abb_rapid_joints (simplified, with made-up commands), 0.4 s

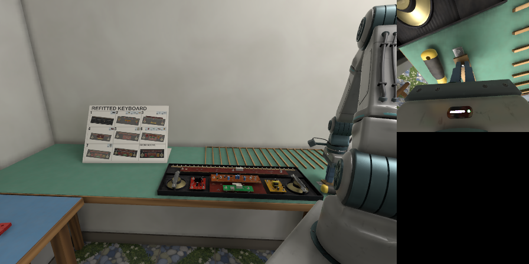R joints 72 32 3 122 -4 26 -98, 207 -398 26, 0 0 -100, 52 -85 0, 8. Torso joints 494. Base. Camera 45 465 445, 71 -63 -30, -66 -75 1
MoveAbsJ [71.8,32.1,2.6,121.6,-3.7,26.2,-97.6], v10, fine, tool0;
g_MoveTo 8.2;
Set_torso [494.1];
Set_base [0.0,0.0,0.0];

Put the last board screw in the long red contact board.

MoveAbsJ [72.5,30.5,3.2,121.5,-3.3,28.0,-98.1], v20, fine, tool0;
g_MoveTo 0.0;
Set_base [0.1,0.0,0.0];
